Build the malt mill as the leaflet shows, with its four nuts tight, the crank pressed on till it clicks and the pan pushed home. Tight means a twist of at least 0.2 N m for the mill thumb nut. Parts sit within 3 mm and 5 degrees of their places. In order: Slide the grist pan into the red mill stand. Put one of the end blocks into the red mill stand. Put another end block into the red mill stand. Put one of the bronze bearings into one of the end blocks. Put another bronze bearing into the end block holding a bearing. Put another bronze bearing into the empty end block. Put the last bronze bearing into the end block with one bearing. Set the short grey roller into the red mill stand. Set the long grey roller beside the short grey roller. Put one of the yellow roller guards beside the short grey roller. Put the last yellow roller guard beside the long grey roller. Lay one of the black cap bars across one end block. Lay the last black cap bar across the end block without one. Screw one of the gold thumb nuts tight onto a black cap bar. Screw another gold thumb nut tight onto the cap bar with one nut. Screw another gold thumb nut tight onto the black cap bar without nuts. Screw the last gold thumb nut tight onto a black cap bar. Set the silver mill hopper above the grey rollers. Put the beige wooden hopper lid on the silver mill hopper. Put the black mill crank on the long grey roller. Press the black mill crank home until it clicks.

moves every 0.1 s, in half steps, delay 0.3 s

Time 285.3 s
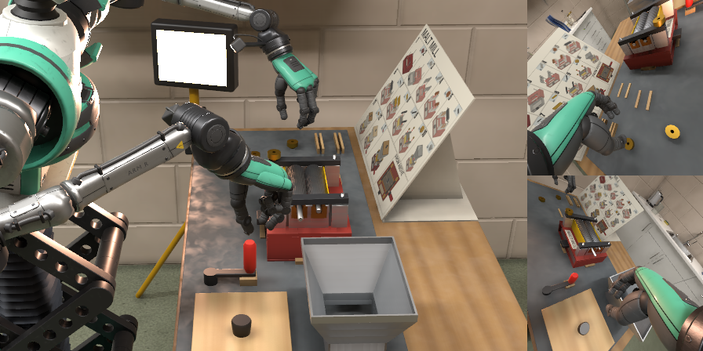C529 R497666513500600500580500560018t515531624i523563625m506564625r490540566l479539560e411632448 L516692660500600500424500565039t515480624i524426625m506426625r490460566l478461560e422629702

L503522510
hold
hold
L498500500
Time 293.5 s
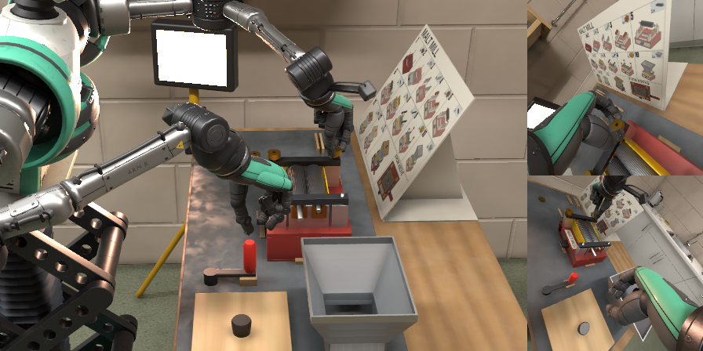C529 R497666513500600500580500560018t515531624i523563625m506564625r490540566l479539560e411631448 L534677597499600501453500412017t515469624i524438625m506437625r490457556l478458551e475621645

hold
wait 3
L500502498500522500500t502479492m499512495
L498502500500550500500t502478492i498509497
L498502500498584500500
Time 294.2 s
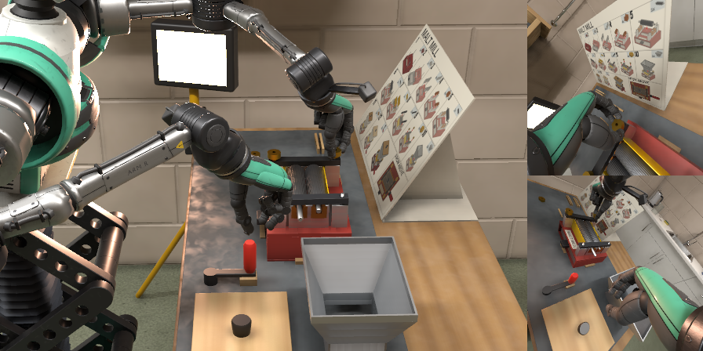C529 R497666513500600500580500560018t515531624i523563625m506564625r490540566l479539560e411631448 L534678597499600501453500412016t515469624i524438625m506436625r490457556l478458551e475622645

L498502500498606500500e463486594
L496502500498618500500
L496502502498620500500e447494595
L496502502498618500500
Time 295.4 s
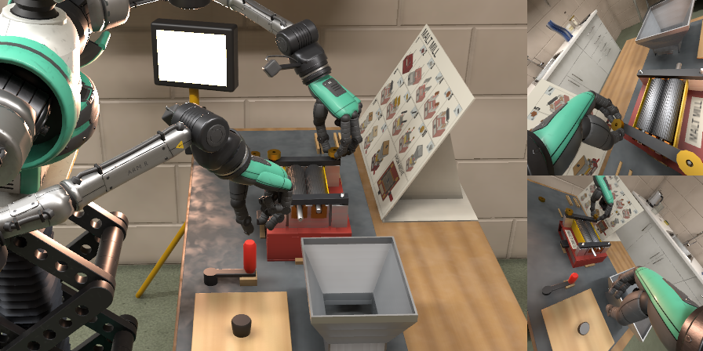C529 R497666513500600500580500560018t515531624i523563625m506564625r490540566l479539560e411631448 L533678598500600500427500568016t516468624i523438625m505436625r490457556l478458551e460621677

L502502500498612500500
L502500500500618498500
L500500500500614498500t500486496i499506498m500508497
L500500498500594500500t500496499i500501499m500502499
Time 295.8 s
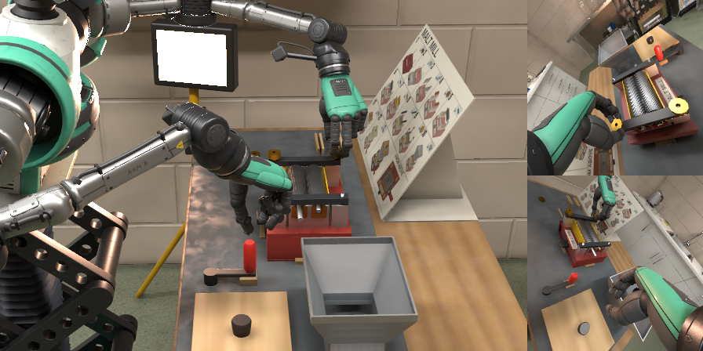C529 R497666513500600500580500560018t515531624i523563625m506564625r490540566l479539560e411631448 L533678598500600500484501599016t516468624i523438625m505437625r490457556l478458551e464631671

L500500498502566500500t500501500i500499500m500499500
L500500500502534500500i500498500m500498500
Lt499500499i500498500m500497500
Lt499501499i500497500m500497500
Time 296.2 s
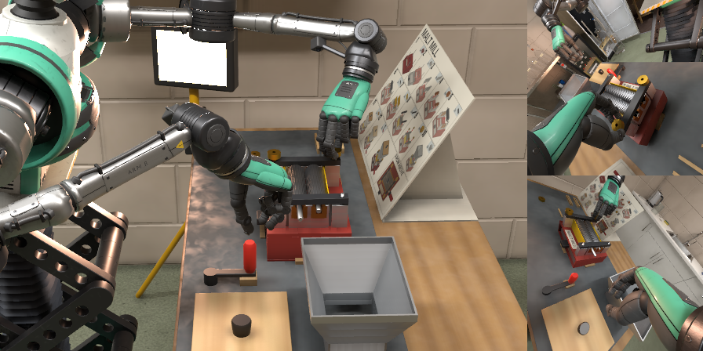C529 R497666513500600500580500560018t515531624i523563625m506564625r490540566l479539560e411631448 L533678598500600498557502582017t516470624i523438625m505437625r490457556l478458551e474631648

Lt499504499i500495500m500495500r500501502l500501501
Lt498505500r500503503l500500503
Lr500502506l500501504
L500500500502482500500t499501501i500498501r500501504l501503504
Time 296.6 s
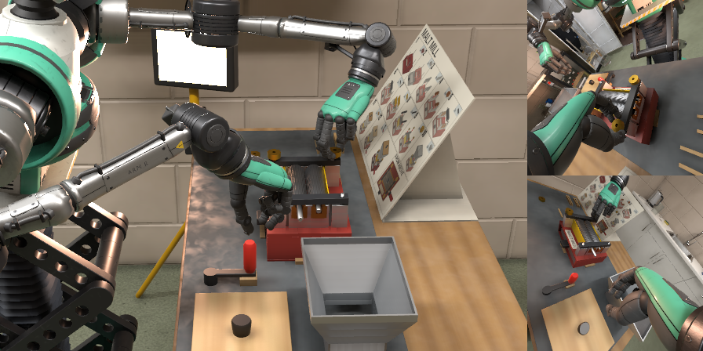C529 R497666513500600500580500560018t515531624i523563625m506564625r490540566l479539560e411631448 L533678598499600498568502573022t517472624i523435625m505434625r490457556l478458551e476630640

L500500500500458500500m501500500l501502505e486504565
L500502502500426500500r500500502
L500500502500398500500r500500502
L498500502500382502500r500500502l500500502e441504626
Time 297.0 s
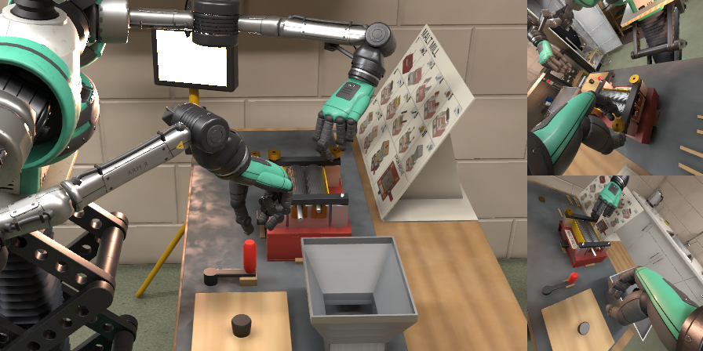C529 R497666512500600500580500560018t515531624i523563625m506564625r490540566l479539560e411631448 L533678598500600499565501576031t515477624i523431625m506430625r490460561l478460555e475630642

L498496502498382502500r500500502
L498498500498390500500r500500502
L498498498498400500500r500500502
L498500500498408500500e474466534
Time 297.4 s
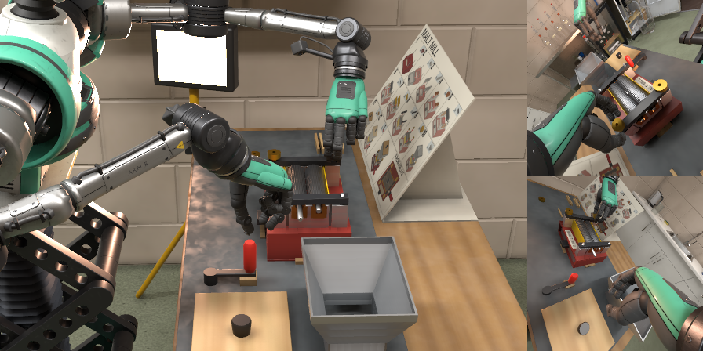C529 R497666513500600500580500560018t515531624i523563625m506564625r490540566l479539560e411631448 L534679598500600500507500600031t515476625i523430626m506430625r490460563l478461559e468632664

L498500500498412500500e483474521
L498498498498412500500e494508506
L498500498500410500500e505540492
L500500500502398500500
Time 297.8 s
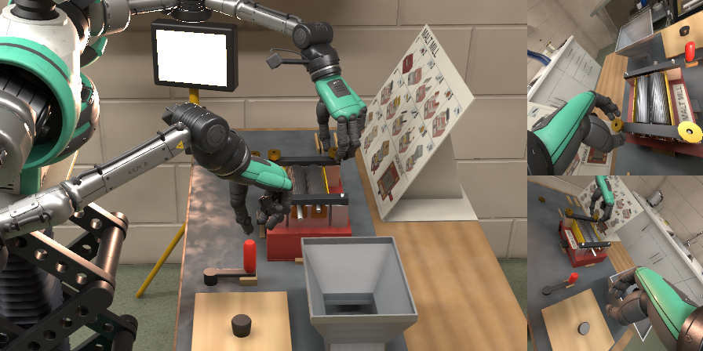C529 R497666512500600500580500560018t515531624i523563625m506564625r490540566l479539560e411631448 L533679598499600499439500579031t515476625i523430626m507430625r490460566l478461560e460627677

L502500500502384502500
L502498498502376502500
L500500498502374502500t500497500i500503500m500502500e556496410
L500500500504374502500t500494500i500506500m500505500
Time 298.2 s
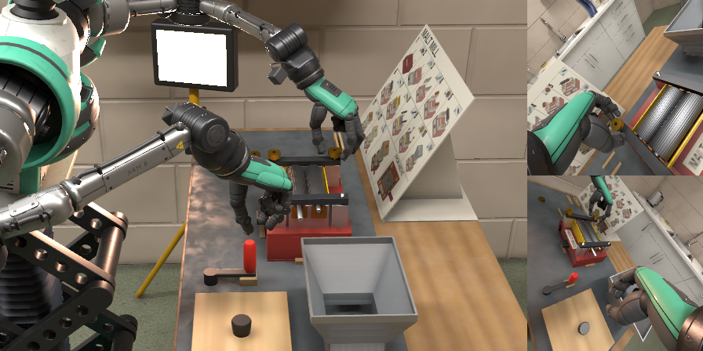C529 R497666513500600500580500560018t515531624i523563625m506564625r490540566l479539560e411631448 L533679598500600498403500526031t515476625i523430626m507430625r490460566l478461560e461631676

L502498502504378502500t500494500i500506500e545500395
L498500500504398502500t500494500i500506500m500505500e534490408
L498500500504422502500t500500499i500506499m500505500e523472429
L498498502502454502500t500498499i500502499m500501500
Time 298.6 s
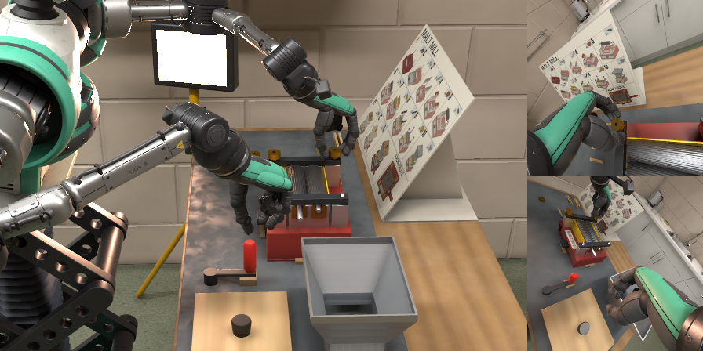C529 R497666512500600500580500560018t515531624i523563625m506564625r490540566l479539560e411631448 L534679598501600497418499442026t515474625i523433626m507432625r490460566l478461560e470631659

Lt501490497i499504498m499504498r500500499l501500499
Lt502480495i499507498m499507497r500500497l501500497
L498498500500504500500t503475492i498511497m499510496e500490502
L498498500500522500500t503477492r500500497l501500497e497472518
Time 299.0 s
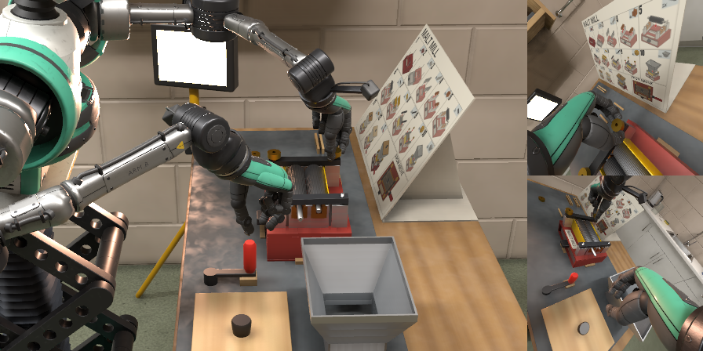C529 R497666512500600500580500560018t515531624i523563625m506564625r490540566l479539560e411631448 L534679598501600499462499407020t514472624i524438625m507436626r490460566l478461560e475628645

L500498502500548500500t502480493m500509496r500500497l501500497
L500500502500580500500t502483495i498510497m501508497e479474569
L500500502500606500500t501484495r500500497l500500498
L498500502500622500500t501481494i498511497l500500498
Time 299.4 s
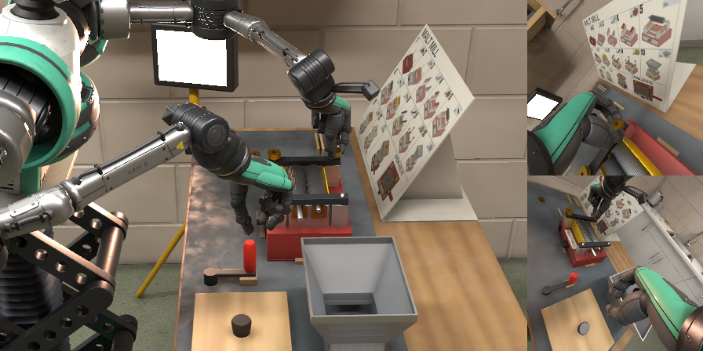C529 R497666512500600500580500560018t515531624i523563625m506564625r490540566l479539560e411631448 L534679598501600499458499409016t515469624i524438626m505437625r490460563l479461557e475626646

L498500502498626498500t502478492i498512496m500509496r500499497l500500498
L498500500498624498500t502477492m499510496l500499498
L498500500498620498500
L498500500498610498500t501478492r499499499l500499499e463506548
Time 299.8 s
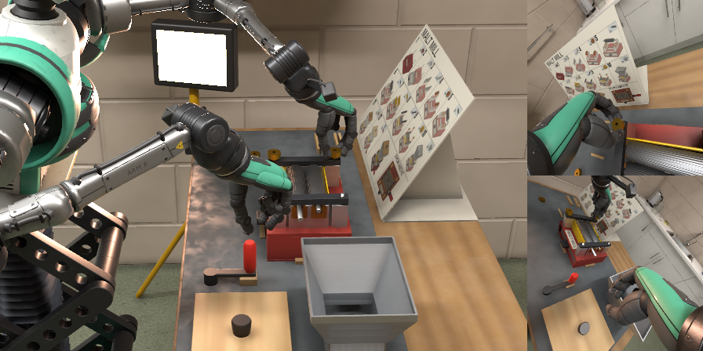C529 R497666512500600500580500560018t515531624i523563625m506564625r490540566l479539560e411631448 L534679598500600499410499456017t515469624i524438626m506437625r490460559l479461554e470622662

L500500500496598498500
L500500500498592498500
L500500500498590498500i498513495r500499499l500499499
L502500500498588498500
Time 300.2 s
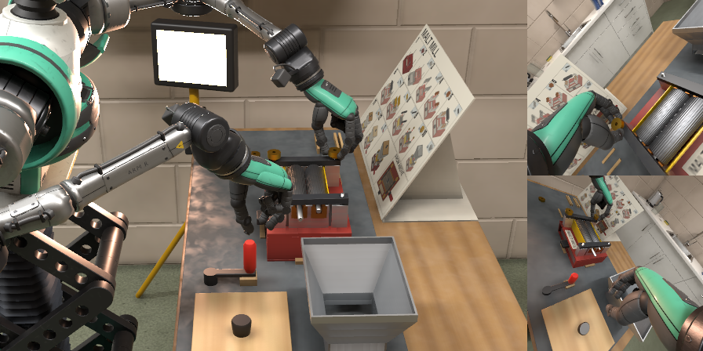C529 R497666513500600500580500560018t515531624i523563625m506564625r490540566l479539560e411631448 L533679598500600499407500536016t515468624i524438626m505437625r490459557l479460552e461624676

L502498498498592498500
L502498500500604498500e538540442
L500498500500614498500
L500500498498620500500
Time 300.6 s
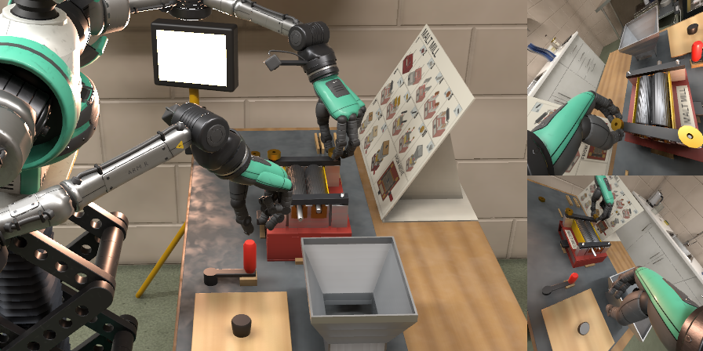C529 R497666513500600500580500560018t515531624i523563625m506564625r490540566l479539560e411631448 L533679598500600499447501585015t514468624i525439625m505437625r490458556l478459551e461628676

L500498498500618500500t502484495i498508497m500507497r500499500
L500498498500600498500t501495499i499502499m500502499r500499500
L498498498500572498500t500501500i500499500m500499500r500501500
L498498498502538500500t499501500i500499500m500498500r500501500
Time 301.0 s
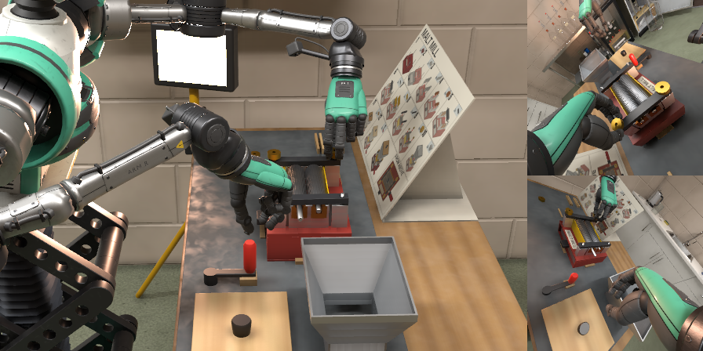C529 R497666513500600500580500560018t515531624i523563625m506564625r490540566l479539560e411631448 L534679598500600499521501598015t514469624i525439625m505437625r490458556l478458551e469634661

Lt499501500i500498500m500498500
Lt499501499i500497500m500497500
Lt499504499i500494500m500494500r500500502l500501501
Lt500505499m501496500r500500504l500501504
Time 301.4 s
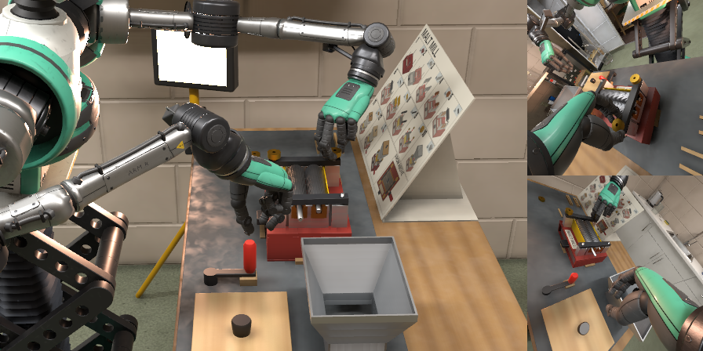C529 R497666512500600500580500560018t515531624i523563625m506564625r490540566l479539560e411631448 L534679598500600497567502574020t515472625i525437625m505436625r490458556l478459551e475631641

Lt500503500i499496500r500501503l500501503
L500498502500492500500r500501506l501501505
L500498502500470500500e490504551
L500500502500440500500r500500504l500499503
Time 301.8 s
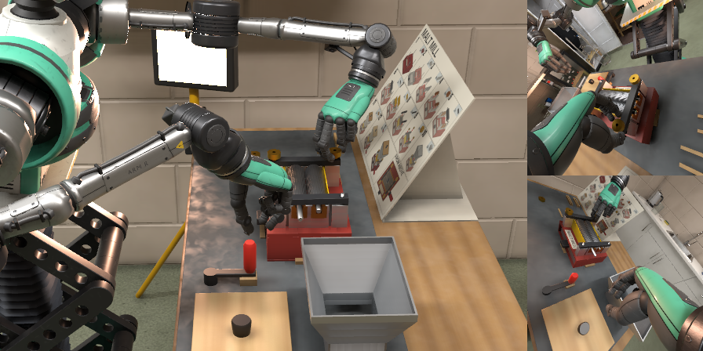C529 R497666512500600500580500560018t515531624i523563625m506564625r490540566l479539560e411631448 L533679598500600498568501573029t514475624i525432625m506431625r490458558l478459552e476631640

L500502502500408502500r500500502l500500502
L498500502500386502500r500500502e443512628
L496498502498380502500
L496496500498386500500l501501501
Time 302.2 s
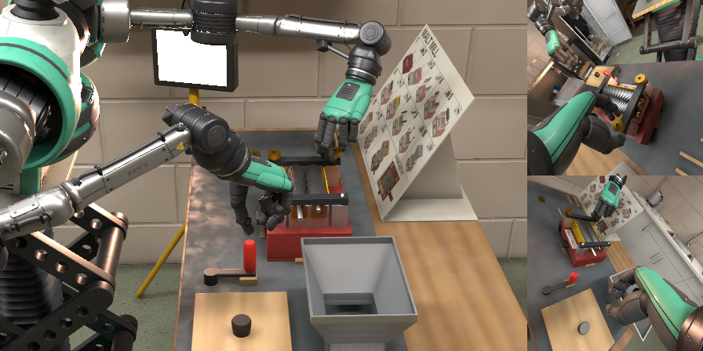C529 R497666512500600500580500560018t515531624i523563625m506564625r490540566l479539560e411631448 L534679598500600499552501586031t514477624i524430625m506430625r490459564l478460557e474632649

L498498500498396500500e455476565
L500498498498404500500
L498498498498406500500
L498498498500408500500e491502509
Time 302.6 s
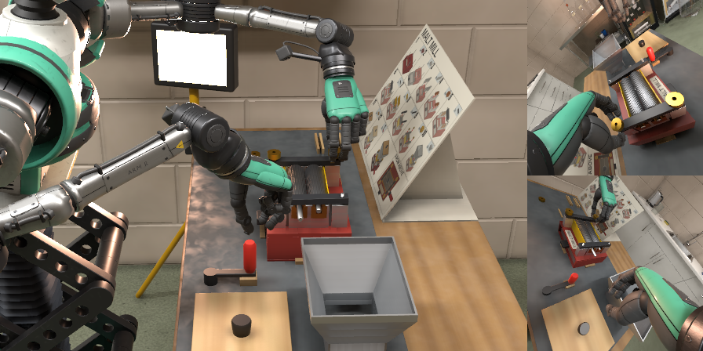C529 R497666513500600500580500560018t515531624i523563625m506564625r490540566l479539560e411631448 L533679598500600500475500597031t514477624i524430625m506430625r490459566l479461559e463633672

L500498500500408500500
L500500500500400502500
L502498500502390502500
L502498498502382500500
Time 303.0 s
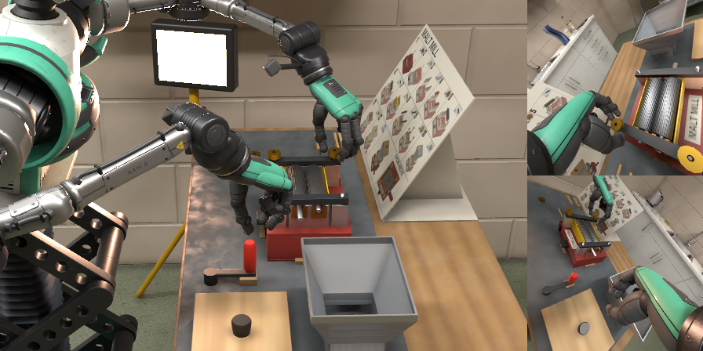C529 R497666512500600500580500560018t515531624i523563625m506564625r490540566l479539560e411631448 L533679598500600499420501560031t514477624i524430625m506430625r490460566l479461559e459629678

L502498498502378500500t501500500
L500500500502374502500t501496500i500505500m500504500e555504402
L500498500504374502500
L500498500504390502500t500496500i500505500m500505500e539494400
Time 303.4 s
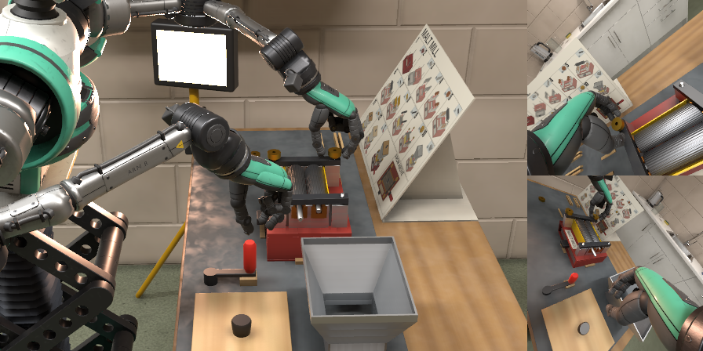C529 R497666513500600500580500560018t515531624i523563625m506564625r490540566l479539560e411631448 L533679598500600498401500489031t514477624i524430625m506430625r490460566l479461559e465630670

L498500498504414504500t500496500i500505500m500505500e528476418
L498498500502446502500i500505500m500505500e516470449
L498498500502476502500t500501500i500503500m500499500
Lt501493498i499504498m500504498r500500499l500500499
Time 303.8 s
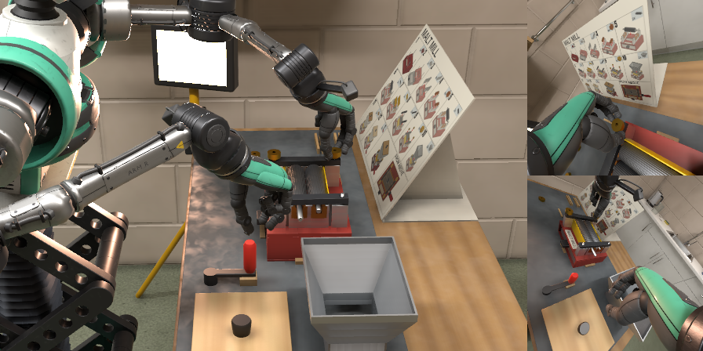C529 R497666512500600500580500560018t515531624i523563625m506564625r490540566l479539560e411631448 L534679598501600498442499419023t515473624i524435625m506434625r490460566l479461559e473631651

Lt502483495i498507497m500507496r500500497l500500498
L498498500500516500500t502481494i498509497m499509496l501500497e497484516
L498498500500540498500m499508497r500500497e492470536
L498498502500570498500i498510497r500500497l501499497
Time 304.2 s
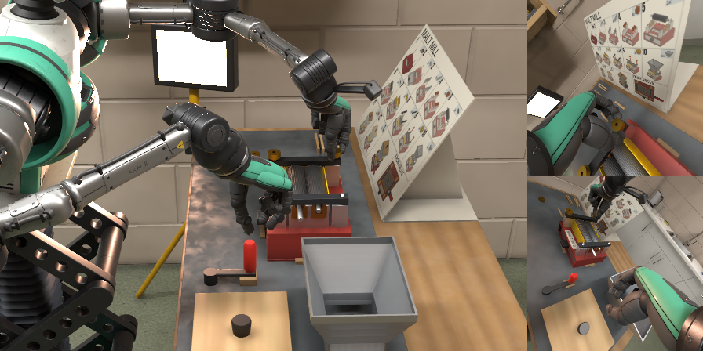C529 R497666513500600500580500560018t515531624i523563625m506564625r490540566l479539560e411631448 L534679598500600499463499407020t515472624i524437626m506436625r490460566l479461559e475627644

L498498502498600500500i498511497r500500497
L500498502498618500500r500500497l500500498
L498498500498624498500t501481494i498512496m500508497r500500497l500500498
L498498500498624498500l500500498
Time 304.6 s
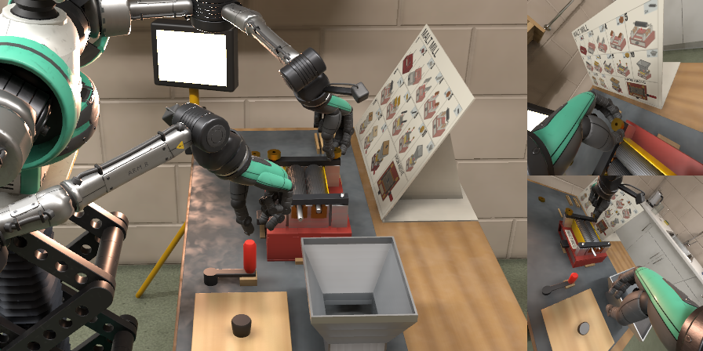C529 R497666512500600500580500560018t515531624i523563625m506564625r490540566l479539560e411631448 L534679598501600499440500420017t515470623i524437625m505438624r490460562l480461556e474623651

L498500500498622498500i498512496r500499498l500499498e451502573
L498498500498614498500
L498498500498600498500
L500498500498592498500t500481494i498513496r499499499l500499499
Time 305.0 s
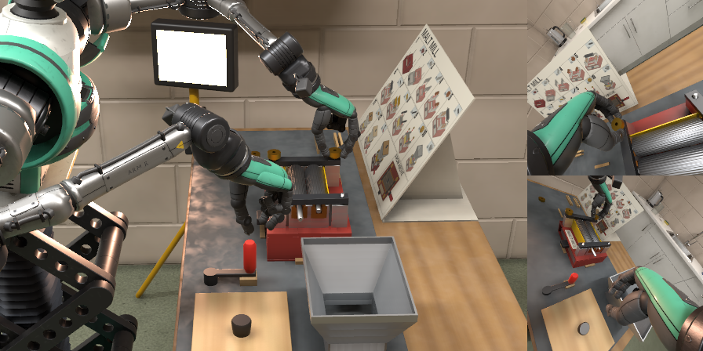C529 R497666513500600500580500560018t515531624i523563625m506564625r490540566l479539560e411631448 L534679598500600499400500491017t516469624i524437625m505438625r491460559l479460553e465624670

L500498500498590498500
L500498500498588498500
L500498498498590498500r500499499
L500498500498600500500e533540450
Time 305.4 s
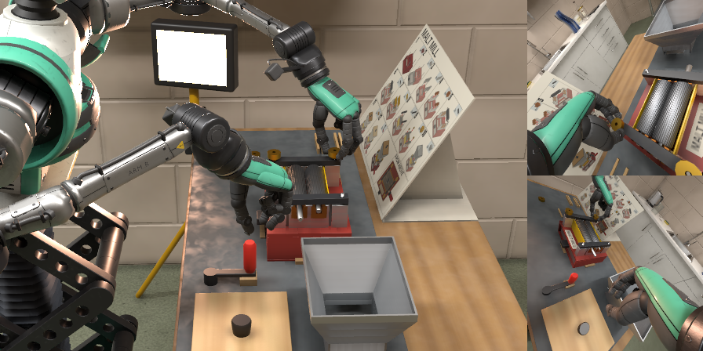C529 R497666513500600500580500560018t515531624i523563625m506564625r490540566l479539560e411631448 L534679598500600500421500561016t516469624i524437625m505438625r490459557l479459552e460625678

L500498500498610500500
L500498500498620498500
L500498498500622496500t500483494i499511496m500507497
L500498498500606498500t500493498i499505499m500503499
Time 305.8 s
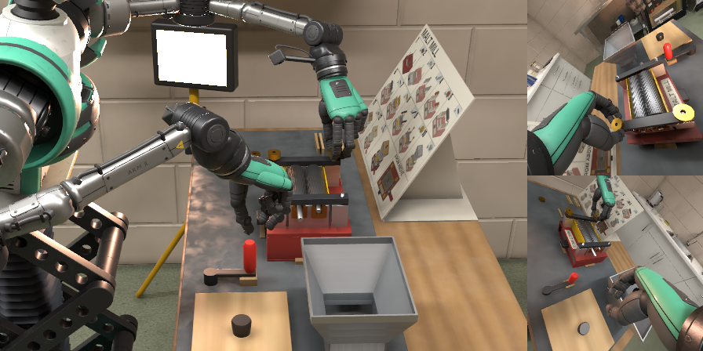C529 R497666513500600500580500560018t515531624i523563625m506564625r490540566l479539560e411631448 L534679598500600499474501596016t515469624i524437626m505438625r490458556l478459551e463631672

L498498498502580500500t500501500i500499500m500499500
L498496500502546500500i499498500
L498498500502520498500t500501500i500498500m500498500
Lt499500500i500497500m500497500
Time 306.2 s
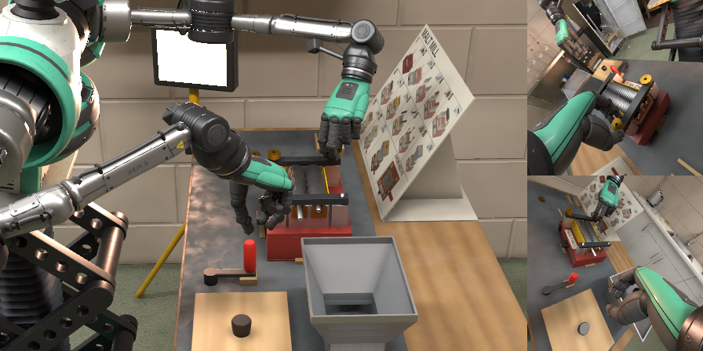C529 R497666513500600500580500560018t515531624i523563625m506564625r490540566l479539560e411631448 L534679598500600498551502586017t515470624i524437626m505438625r490458556l478459551e473633649

Lt499503500i500495500m500495500r500500501
Lt499504500i500495500m500495500r500502503l501502502
Li500497500r500502506l500502505
L500498500502492500500t500501500m501498501r500501504
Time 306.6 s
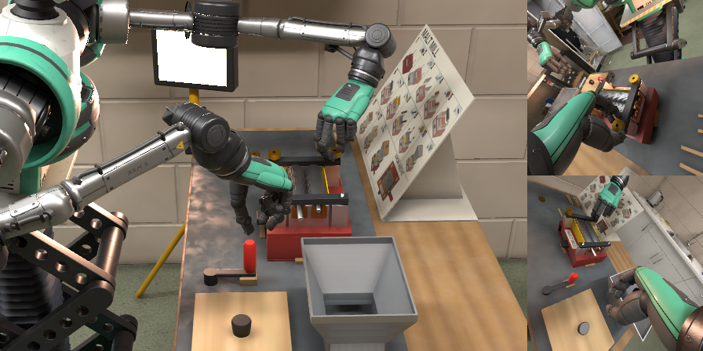C529 R497666513500600500580500560018t515531624i523563625m506564625r490540566l479539560e411631448 L533679598500600498568502573022t516473624i524435626m505436625r490458556l478459551e475631640

L500498500502470500500m501499500e491504545
L500500502500442502500r500500502l500500502
L500502504500410502500e460514618
L500500504500388502500r500500502l501500502
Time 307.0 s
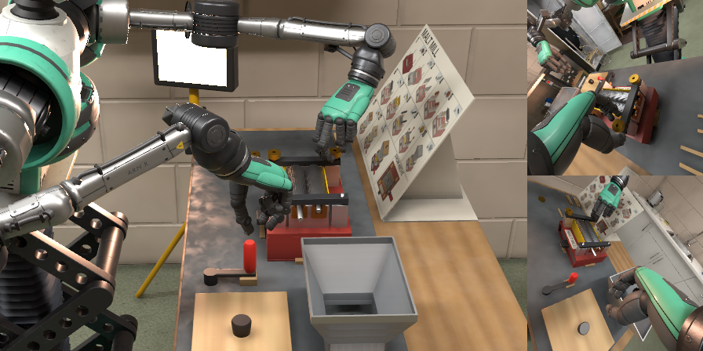C529 R497666512500600500580500560018t515531624i523563625m506564625r490540566l479539560e411631448 L533679598500600498567501574031t515476624i524430626m506431625r490460561l478461555e475631641

L498498502498382500500r500500502
L498498500498386500500r500500502l501500502e441488594
L498498500498394500500r500500502l500500502
L498498498498402500500
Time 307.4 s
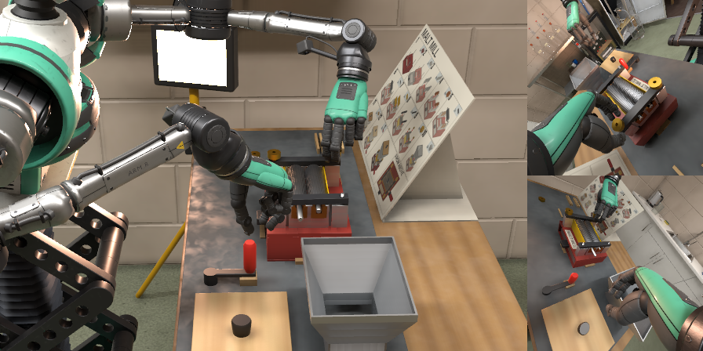C529 R497666513500600500580500560018t515531624i523563625m506564625r490540566l479539560e411631448 L534679598500600500517500599031t515476624i524430626m506431625r490460563l478461557e469633661

L498498498498408500500
L498498498498410500500e489498513
L500498500500408500500
L500500500500400500500
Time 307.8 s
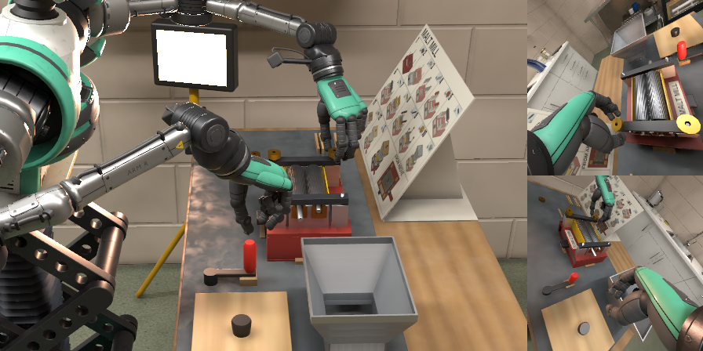C529 R497666512500600500580500560018t515531624i523563625m506564625r490540566l479539560e411631448 L533679598499600500444500583031t515476624i524430626m506431625r490460566l479461560e461630676

L500498500502390500500
L500500500502382502500
L502500498502378502500
L502500498502376502500t500495500i500506500m500504500
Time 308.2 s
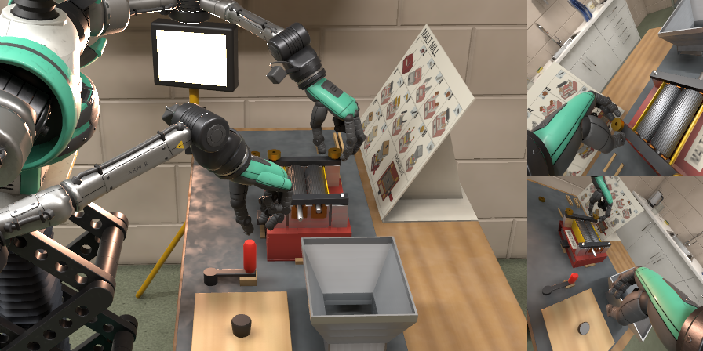C529 R497666513500600500580500560018t515531624i523563625m506564625r490540566l479539560e411631448 L533679598500600498405501532031t515476624i524430626m506431625r490459566l479461560e460629676

L500500500504374502500e549508393
L498498500504388502500t500495500i500506500m500504500e539494398
L498498500504412502500t500495500i500506500m500504500e528476418
L498498500502442502500t500501500i500504500m500504501e518470445
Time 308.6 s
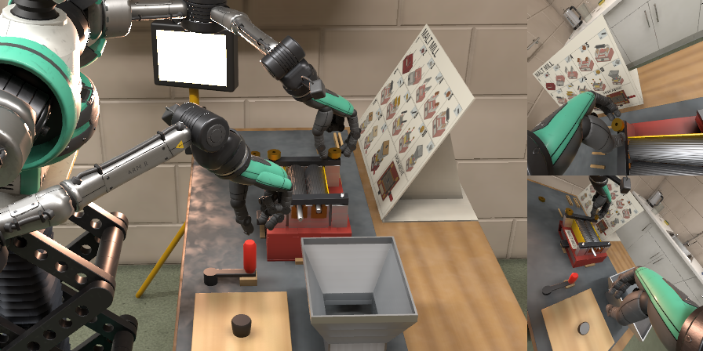C529 R497666513500600500580500560018t515531624i523563625m506564625r490540566l479539560e411631448 L534679598501600497413499450028t515475624i524431626m506431625r490459566l479461560e469631662

L498500502502472502500i500501499m500504500
Lt502495499i499505499m500501499
Lt502484496i499509497m500504497r500500498l500500498
L498498498500514500500t503476492i498512496m499507496r500500497l501500497e497486510
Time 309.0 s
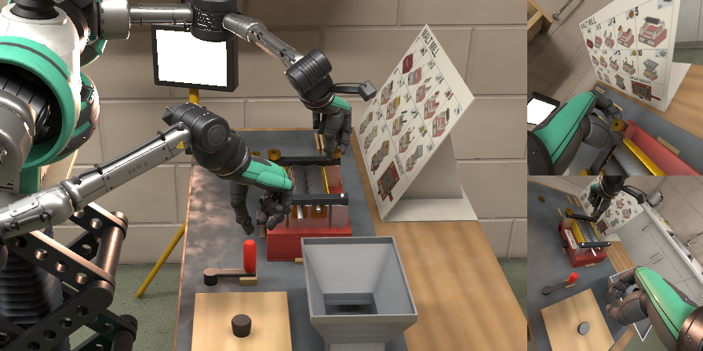C529 R497666512500600500580500560018t515531624i523563625m506564625r490540566l479539560e411631448 L534679598501600499460499408020t514472625i524437626m506436626r490459566l479461560e475628645

L500498500500536500500t503474491i498513495m499509496e492472532
L500498500498568500500t503476492r500500497l501499497
L500498502498598500500t503481494i498513496m500507497r500500497
L500498500498616498500t503483495i498511497m500506498l500500498
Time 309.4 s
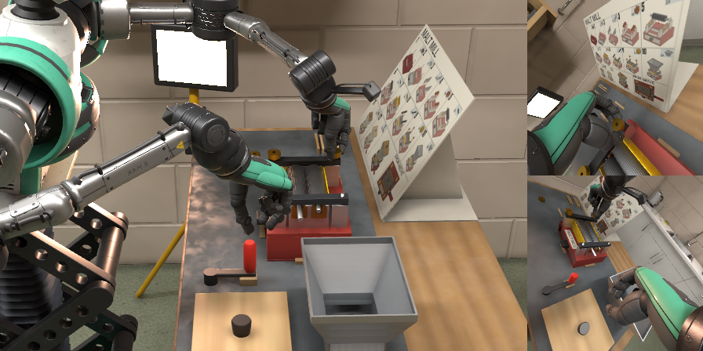C529 R497666513500600500580500560018t515531624i523563625m506564625r490540566l479539560e411631448 L533679598500600499461500408017t514470624i524438626m506438624r490459564l479461558e475626645

L498500500498624498500t503480494i497512496m500507498r500500497l500500498
L498500500498624498500t503478492i497513495m500508497l500500498e446500590
L498500500498620498500t503477492i497514495r500499497l500499498
L498500500498614498500m500509496l500499498
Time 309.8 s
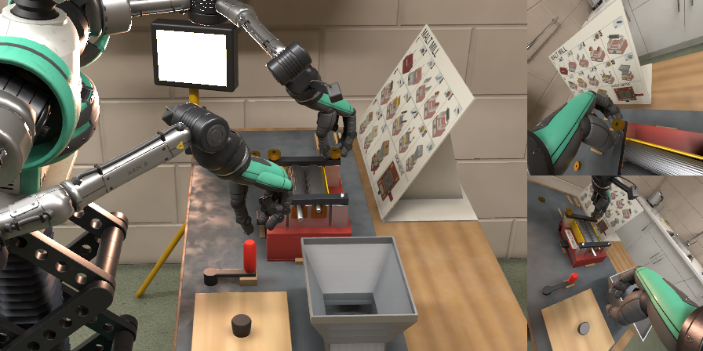C529 R497666513500600500580500560018t515531624i523563625m506564625r490540566l479539560e411631448 L534679598500600499414499448016t514470624i525438626m506438624r490460561l479460555e470623660

L498498498498602498500i497515495
L498498498498592500500r499499499l500499499
L498498498498588500500
L500498498498588500500
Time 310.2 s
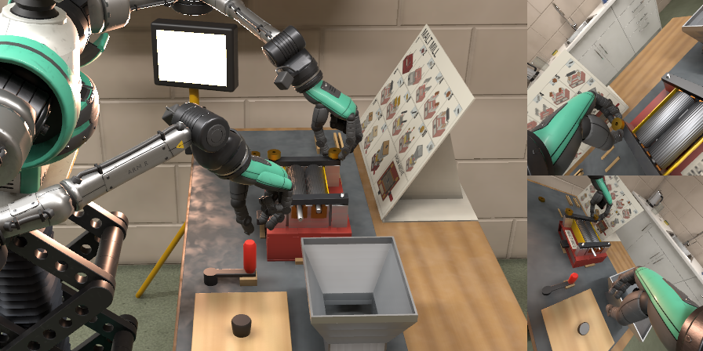C529 R497666513500600500580500560018t515531624i523563625m506564625r490540566l479539560e411631448 L534679598500600499405500530016t514469624i524437626m506438625r490459558l479459552e461624676

L500498498498590500500r500499499
L500498500498598498500
L498498500498610498500
L498498498500620498500
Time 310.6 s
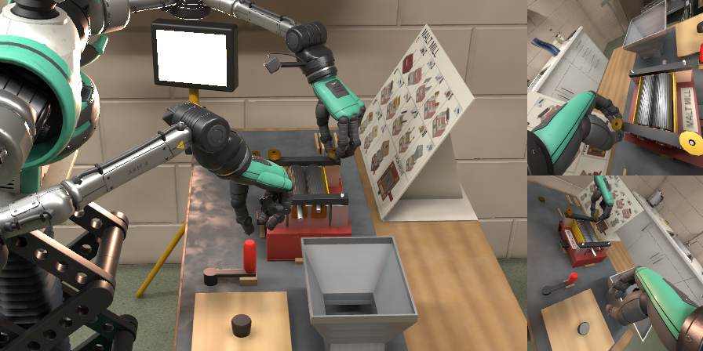C529 R497666513500600500580500560018t515531624i523563625m506564625r490540566l479539560e411631448 L534679598500600499441500581016t513469624i524438626m506438625r490458557l478458551e460627677

L500498498500622498500t503480494i498514496m500508497
L498498498500608498500t501491498i499506499m500503499
L498498500500584498500t499500500i500499500m500499500
L498498500502550500500t500500499
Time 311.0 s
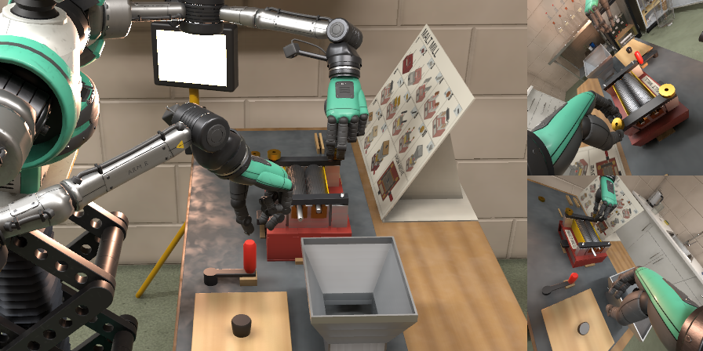C529 R497666513500600500580500560018t515531624i523563625m506564625r490540566l479539560e411631448 L534679598500600499513501599016t513469624i524438626m506438625r490457556l478458551e468633663

L498498500502522500500t500500499i500498500m500498500
Lt500500499i500497500m500497500
Lt500501500i500495500m500495500
Lt501504500i500494499m500495500r500500503l500501501
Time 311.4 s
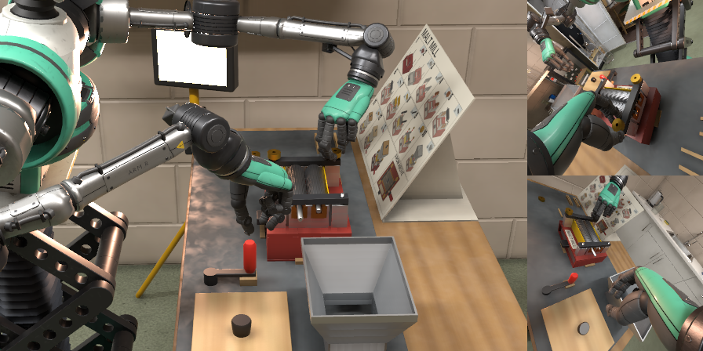C529 R497666512500600500580500560018t515531624i523563625m506564625r490540566l479539560e411631448 L533679598499600497567502574020t513472625i524437626m506437625r490457556l478458551e475631641

Lt502504500r500501504l501502505
Lt502502500r500502507l500501504
L502500502502484500500t501500500m500499500l500501503
L502500502502460500500r500499503l500500502
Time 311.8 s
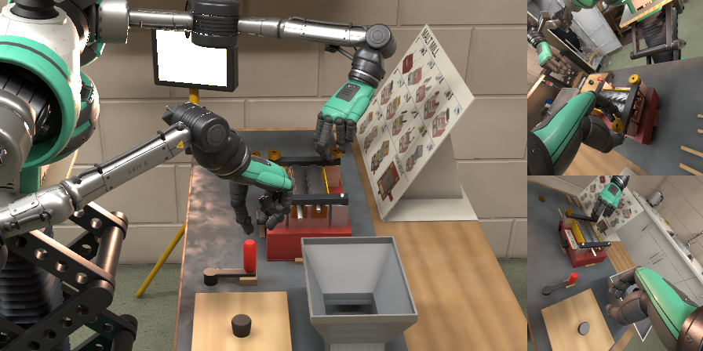C529 R497666513500600500580500560018t515531624i523563625m506564625r490540566l479539560e411631448 L533679598499600498569502573027t513475624i524432626m506433625r490457557l478459552e476630639

L500502502500428500500i500501500r500500502e471516606
L498500502500400500500r500500502l501500502
L496500502498384502500
L496498500498382500500r500501501l500500502e438496610
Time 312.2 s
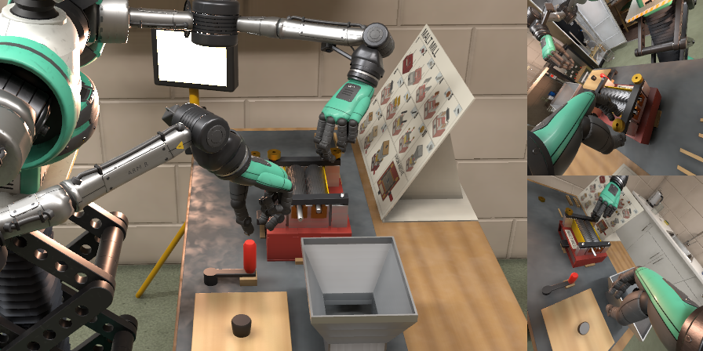C529 R497666512500600500580500560018t515531624i523563625m506564625r490540566l479539560e411631448 L534679598500600499559501581031t515477624i524430625m506431625r490459563l478460556e475632644

L498498500498388500500
L498496498498398500500
L498498498496406500500l501501501
L498498498498408500500
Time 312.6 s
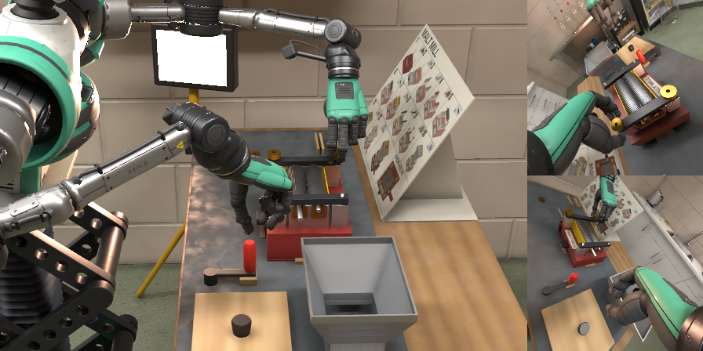C529 R497666513500600500580500560018t515531624i523563625m506564625r490540566l479539560e411631448 L534679598500600500488500599031t515477624i524431625m506431625r490459565l479460558e465633669

L498500500500408502500e496500506
L500500498500406502500
L500500498500398500500
L502498498502388500500
